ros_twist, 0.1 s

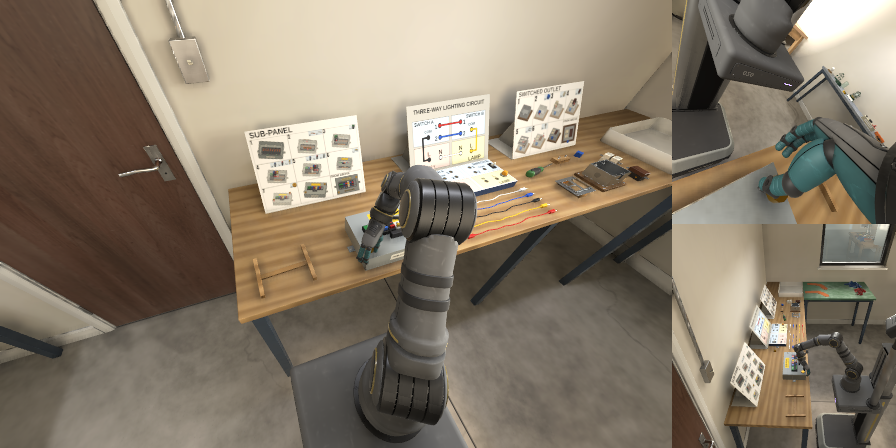R 386 -99 82, 0 -1 -100, -50 87 -1, 38, tips 15 12 105, 20 62 106, 6 62 105. Base. Camera 15 132 681, 64 -22 -74, -32 -95 0

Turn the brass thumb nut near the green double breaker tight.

twist: {linear: {x: 0.016, y: 0.046, z: 0.001}, angular: {x: 0.00, y: 0.00, z: 0.00}}
gripper: {position: 0.033}
thumb: {thumb_x: 0.000, thumb_y: 0.000, thumb_z: 0.000}
index: {index_x: 0.000, index_y: 0.000, index_z: 0.000}
middle: {middle_x: 0.000, middle_y: 0.000, middle_z: 0.000}
cmd_vel: {linear: {x: 0.000, y: 0.000}, angular: {z: 0.00}}
